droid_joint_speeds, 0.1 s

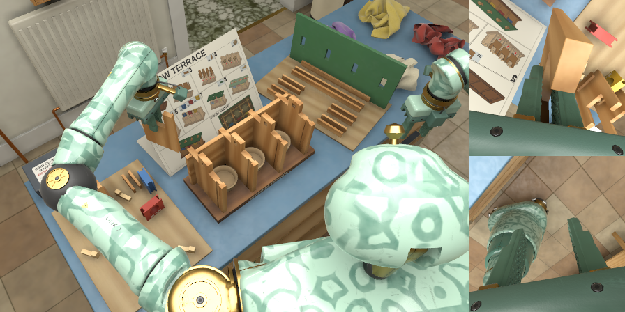R joints 107 65 -96 112 -121 115 10, 415 -322 264, 1 0 -100, -1 -100 0, 44. L joints 97 49 -84 81 134 -123 -48, 525 328 274, 0 0 -100, -83 56 0, 11. Torso joints 426. Base. Camera -79 210 1005, 55 -8 -83, -14 -99 0

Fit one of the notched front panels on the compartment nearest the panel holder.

[0.00, 0.00, 0.00, 0.01, 0.00, 0.00, 0.00, 0.60, 0.44, -0.37, -0.27, -0.03, 0.38, -0.10, 1.03, 1.00, 0.000, 0.000, 0.000, 0.00]
